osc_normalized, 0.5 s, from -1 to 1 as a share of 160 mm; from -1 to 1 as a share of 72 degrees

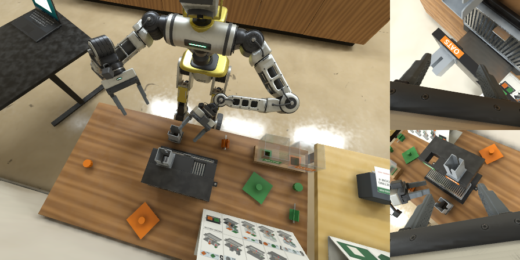R 461 -144 379, 50 50 -71, 71 -70 0, 78. L 443 43 185, 76 -50 -40, 22 79 -57, 82. Base. Camera 719 152 933, -37 -10 -92, -26 97 -1

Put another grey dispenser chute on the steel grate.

[0.000, 0.000, 0.000, 0.000, 0.000, 0.000, -0.41, 0.003, -0.041, -0.098, -0.227, 0.359, 0.222, -0.48, 0.000, 0.000, 0.000]
